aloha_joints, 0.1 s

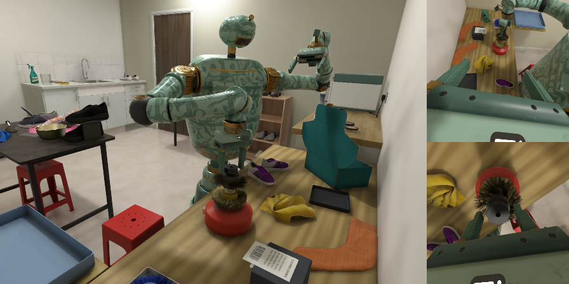R joints 74 50 -67 110 -145 125 13, 454 -246 206, 0 -1 -100, -3 -100 1, 63. L joints 71 74 -12 134 -81 93 -32, 313 201 505, 30 -74 -60, -94 -32 -8, 110. Torso joints 344. Base. Camera 1029 -669 527, -81 49 -32, 51 86 3
[1.235, 1.292, -0.211, 2.338, -1.419, 1.625, -0.566, 1.00, 1.300, 0.873, -1.168, 1.911, -2.538, 2.184, 0.231, 0.57, 0.344, 0.000, 0.000, 0.000]

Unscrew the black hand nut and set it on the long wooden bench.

[1.241, 1.290, -0.213, 2.337, -1.420, 1.628, -0.564, 1.00, 1.271, 0.864, -1.128, 1.906, -2.572, 2.219, 0.507, 0.57, 0.343, 0.000, 0.000, 0.000]
